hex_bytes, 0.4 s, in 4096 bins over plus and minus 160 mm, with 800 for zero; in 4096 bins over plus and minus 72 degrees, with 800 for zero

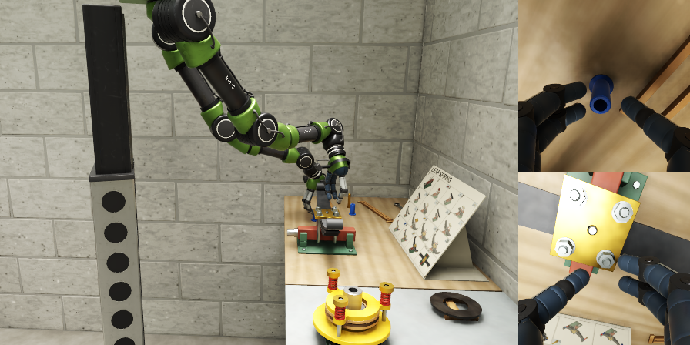R 273 418 1403, -1 100 3, -34 -4 94, 27, tips 0 -23 146, 12 22 147, -12 21 147. L 242 546 1658, 0 100 0, 89 0 45, 33, tips 0 26 146, 12 -25 146, -12 -24 146. Base. Camera 1435, 0 23 97, 100 -1 0

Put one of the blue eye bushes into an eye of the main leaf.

800800800800800800CA48008008008008008008008008008017FD81C800800800C758007CC801800835801800830801800800800
